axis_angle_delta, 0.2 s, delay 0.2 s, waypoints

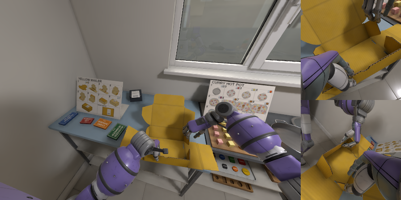R 506 -126 897, 7 2 -100, -25 97 0, 24, tips 15 28 124, 21 66 126, 4 67 125, -12 68 122. L 381 43 835, -24 -22 -95, -97 -4 26, 0, tips 15 -38 124, 22 -51 125, 4 -51 124, -12 -50 121. Base. Camera 139 21 1395, 78 19 -60, 24 -97 0

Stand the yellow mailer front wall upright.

right position: 0.7 0.4 -3.9; rotation: -0.83 0.48 -0.27 0.3; gripper: 1.1; thumb: 0.0 0.6 0.0; index: 0.0 -0.9 0.0; middle: 0.0 -0.8 0.0; ring: 0.0 -0.9 0.0
left position: 0.0 0.0 -0.1; rotation: -0.24 -0.77 0.60 0.3; thumb: 0.2 -3.1 -1.5; index: -0.2 1.4 -0.7; middle: 0.0 0.5 -0.2; ring: 0.1 0.7 -0.4
base: 0.0 0.0 0.1
